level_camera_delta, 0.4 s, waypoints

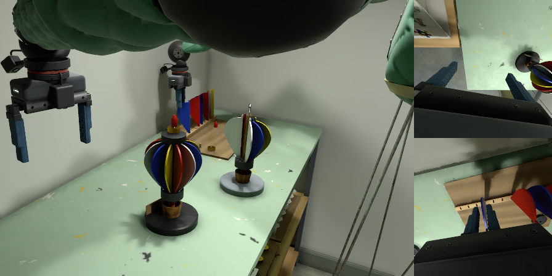R -83 405 1440, 7 100 -3, 39 0 92, 17. L -254 256 601, 1 100 0, 61 0 79, 110. Base. Camera 547, 2 35 93, 100 -6 0

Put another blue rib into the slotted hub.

R501515500500500500500 L500500500500500500500 B500500500
